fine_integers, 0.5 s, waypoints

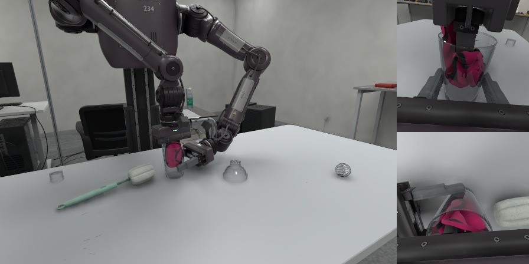R 372 45 52, 1 0 -100, 27 -96 0, 7. L 368 49 41, 30 -94 -17, -95 -31 0, 61. Base. Camera 1036 -98 336, -91 31 -27, 33 94 -2
37223,4462,5225,31110,4324,140,733,36821,4916,4057,15829,-11459,13282,6134,0,0,0

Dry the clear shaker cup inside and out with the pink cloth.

37381,4204,5215,24731,19304,118,424,37108,4756,4035,15891,-11512,13285,4844,9,3,-7
